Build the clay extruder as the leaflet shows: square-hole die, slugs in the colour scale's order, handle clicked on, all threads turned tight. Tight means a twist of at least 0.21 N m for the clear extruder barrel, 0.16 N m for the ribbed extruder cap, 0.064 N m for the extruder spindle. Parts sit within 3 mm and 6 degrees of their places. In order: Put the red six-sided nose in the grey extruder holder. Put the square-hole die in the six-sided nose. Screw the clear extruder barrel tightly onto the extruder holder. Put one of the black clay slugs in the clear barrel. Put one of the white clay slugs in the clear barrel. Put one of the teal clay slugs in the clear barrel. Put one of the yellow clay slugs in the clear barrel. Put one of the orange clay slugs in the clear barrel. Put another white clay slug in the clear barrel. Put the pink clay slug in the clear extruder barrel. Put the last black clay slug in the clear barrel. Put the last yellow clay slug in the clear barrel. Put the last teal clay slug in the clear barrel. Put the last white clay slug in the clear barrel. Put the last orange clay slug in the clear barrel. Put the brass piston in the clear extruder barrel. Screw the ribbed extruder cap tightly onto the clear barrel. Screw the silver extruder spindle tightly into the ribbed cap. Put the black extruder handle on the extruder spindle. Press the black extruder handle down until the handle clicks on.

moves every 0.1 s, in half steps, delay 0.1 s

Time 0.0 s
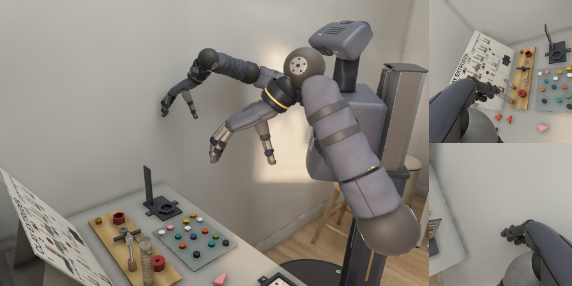C523 R472586524500600500403500524096t515488623i521606624m504606625r487607622l472604602e538559584 L518572405500600500597500476096t515512623i521394624m504394625r487393622l472396602e576585361

hold
R500496500 L500496500
R500488500e500488500 L500488500e500488500
R500474500e500474500 L500474500e502474501
R502462501e500462500 L502464501e502462501
R502454501e500458500 L502454501e496458501
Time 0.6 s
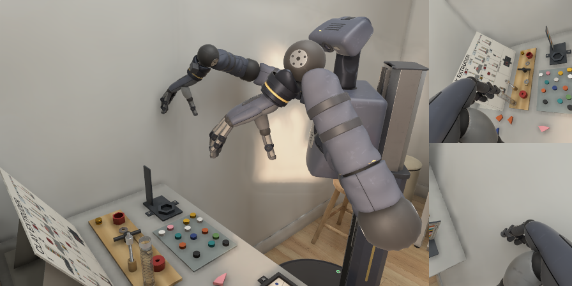C523 R472582524500600500403500524096t515488623i521606624m504606625r487607622l472604602e538556584 L518568405500600500597500476096t515512623i521394624m504394625r487393622l472396602e576582361

R500446500e501452498 L501446503e489450501
R500452500e501454498 L499450502e494452500
R500460500e500460500 L500460500e500460500
R500460500e500460500 L501460498e500460500
R500460500e500460500 L500460500e502460501
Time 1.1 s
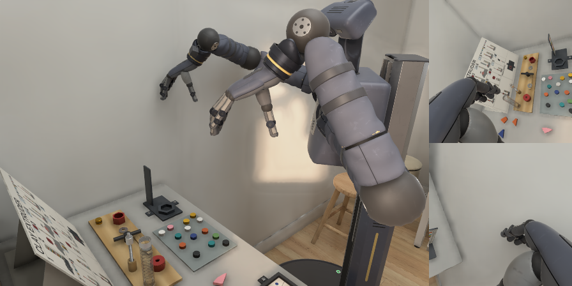C523 R472569524500600500403500524096t515488623i521606624m504606625r487607622l472604602e539544583 L518556405500600500597500476096t515512623i521394624m504394625r487393622l472396602e575570361

R500460500e500460500 L500460500e500460500
R500460500e500460500 L500458500e500460500
R500460500e499460502 L500460500e502460501
R502458501e499458502 L502460501e502458501
R501456503e501456503 L502458501e503456499
